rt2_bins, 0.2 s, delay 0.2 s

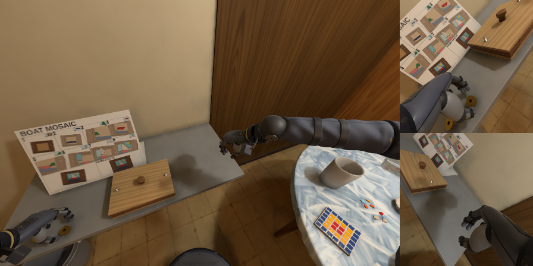R 483 -124 174, 0 0 -100, 70 71 0, 21, tips 15 29 124, 24 64 125, 6 64 125, -10 40 66, -22 39 60. L 256 499 34, 0 0 -100, -100 0 0, 41, tips 15 -19 125, 23 -75 125, 6 -75 125, -10 -40 66, -21 -39 60. Base. Camera 133 -1 616, 73 0 -68, -1 -100 0

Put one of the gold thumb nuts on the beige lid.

0 128 128 128 128 128 128 200 128 128 128 128 128 128 128 128 128 128 128 128 128 128 128 128 128 126 128 128 128 179 128 126 128 128 130 128 128 130 128 128 128 128 128 128 128 128 128 128
